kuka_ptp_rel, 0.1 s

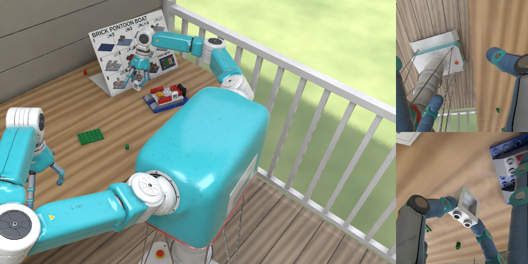R joints 63 64 -54 74 -84 83 29, 547 -378 119, 4 25 -97, -99 15 -1, 25, tips 0 -17 122, 81 0 120, 0 21 122, -77 0 121. L joints 114 95 -89 128 -62 91 83, 331 331 301, 0 0 -100, 87 49 0, 73, tips 0 43 123, 94 0 111, 0 -43 123, -93 0 111. Torso joints 391. Base. Camera -287 727 1134, 30 -66 -68, -86 -50 10

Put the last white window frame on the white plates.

R: PTP_REL {A1 -0.28, A2 0.71, A3 0.14, A4 -1.36, A5 0.88, A6 1.80, A7 -8.05}
R: GRIP(9.9)
L: GRIP(72.8)
